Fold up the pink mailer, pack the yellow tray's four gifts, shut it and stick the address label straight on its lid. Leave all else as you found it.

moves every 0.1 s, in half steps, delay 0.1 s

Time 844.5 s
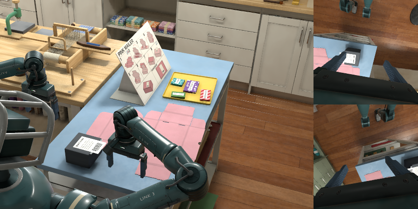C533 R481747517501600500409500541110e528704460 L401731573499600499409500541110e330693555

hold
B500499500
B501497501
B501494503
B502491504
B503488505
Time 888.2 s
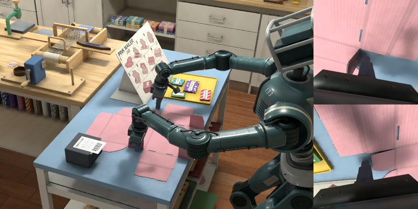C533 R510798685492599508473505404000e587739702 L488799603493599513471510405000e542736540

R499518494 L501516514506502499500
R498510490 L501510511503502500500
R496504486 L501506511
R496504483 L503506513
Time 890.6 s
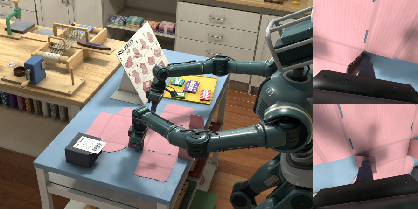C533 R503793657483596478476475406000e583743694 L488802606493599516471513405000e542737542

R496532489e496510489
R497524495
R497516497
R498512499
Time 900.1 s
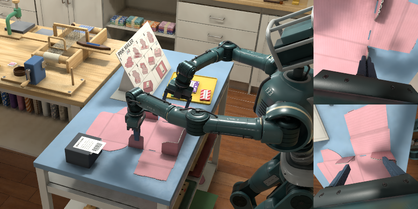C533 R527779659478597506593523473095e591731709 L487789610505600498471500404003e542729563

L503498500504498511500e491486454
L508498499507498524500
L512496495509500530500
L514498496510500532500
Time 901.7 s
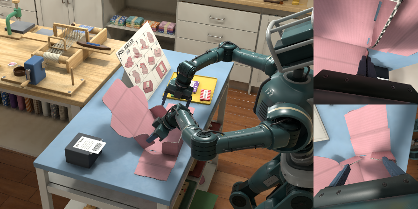C533 R528779659478597506593523472095e591731709 L499789606446582516471500404003e544725526

L537556489485500449500
L530552491488502454500
L525546495491500461500
L518540497493500471500
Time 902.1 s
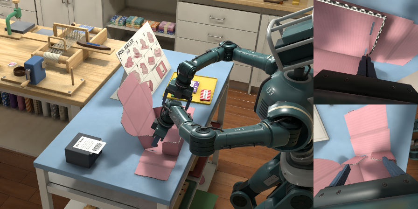C533 R528779659478597506593523473095e591731709 L505793605470595508471499404003e543725530

L511532499497500479500
hold
L506526499
hold
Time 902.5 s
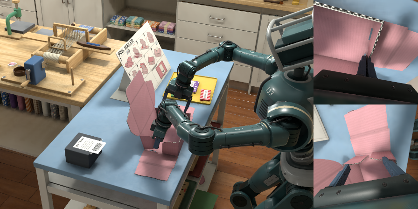C533 R528779659478597506593523473095e591731709 L507795604480598506471499404003e542726532

hold
L503524500
R497518500500500500506
R496522502498500490500
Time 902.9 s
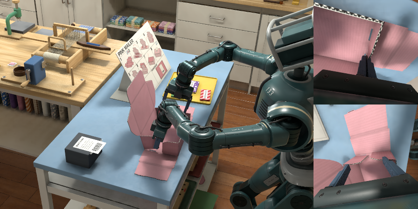C533 R528779659478597506593523473095e591731709 L507795604480598505471499404003e542726532

R494526501497500482500
R494528501495500478500
R494526501495500481500 L503524500499500492520
R494522501496500489500
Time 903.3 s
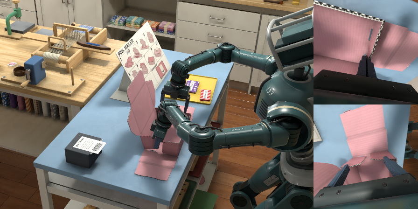C533 R527781659492600502596508472101e589731706 L507795604480598505471499404004e542726532

R500522500499500494489 L499502502
R508524499499500494500 L502462501
R513524497499500492482 L504434495500500500496e503462490
R514524499496500489500 L504428485
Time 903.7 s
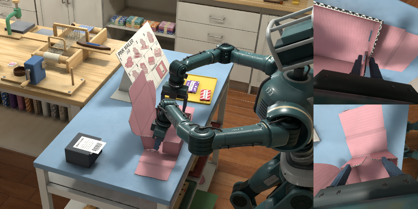C533 R527782659494600501596506471087e588732705 L508792604483598505471500404023e542726532

R514522499496500489492 L503436471500500503487
R513522497 L501448449502500504500
R511520499501500493500 L498462426501500506491
L493482414
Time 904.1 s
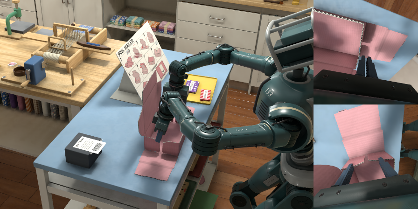C533 R529782658498600499596501471074e588733705 L509779595480598506472500404002e545719523

R506520499501498496495 L488500410496500499500e531500434
L485518408492500491500e526502449
R503516500500500500500 L483532411489498488500e522508461
R502516501 L481542419490498490500e518516468
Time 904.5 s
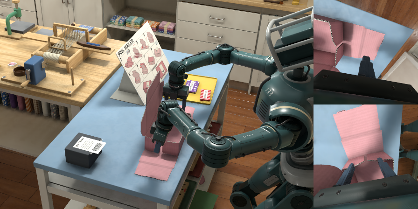C533 R529782658500600499596500471069e588732705 L507780575483598503471498404000e552718509

L483546432494500492500e512516479
L487554450497500495500
L490562466
L488560477498498499500
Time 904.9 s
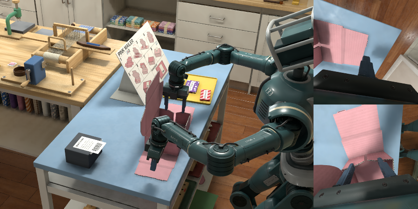C533 R529782658500600499596500471069e588733705 L504791562488599499472495404000e555722504

L491554485
L495544493
L498532499
L499516502
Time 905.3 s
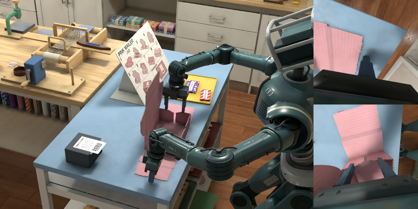C533 R529782658500600499596500471069e588733705 L502801559489599498472495404000e555727503

hold
R501516498
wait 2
L502508510
L503506518500502500500
L505506525
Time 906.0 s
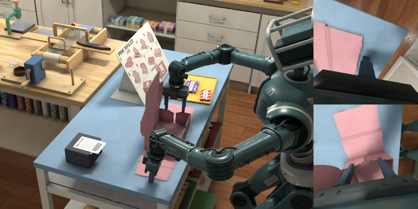C533 R529782658500600499596500471069e588733705 L502802559488599497473494404000e554727504

L507506524
L504506517
L502504510
L502494510
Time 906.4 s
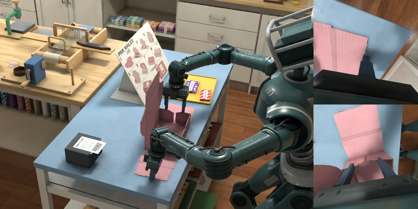C533 R529782658500600499596500471069e588733705 L503802562488599497472494404000e553727505

L502480510
L501468511
L503464515500500500500
L504458517496500502500e494476511
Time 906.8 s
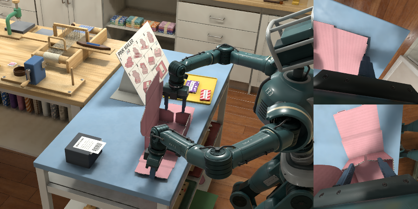C533 R529782658500600500596500471069e588733705 L503798562488599497472494404000e554726505

L506452521493500502500e493474512
L507450526492500501500e490474518
L509452530492500501500
L511456537490500502500
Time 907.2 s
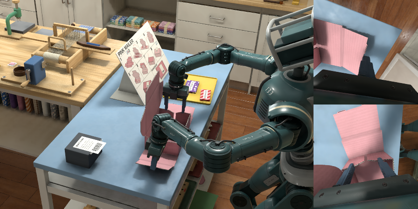C533 R529782658499600500596500471068e588732705 L504788565486599491472488405000e552721508

L513460541490498502500
L515472548493498502500
L511486540
L498504499507502498500
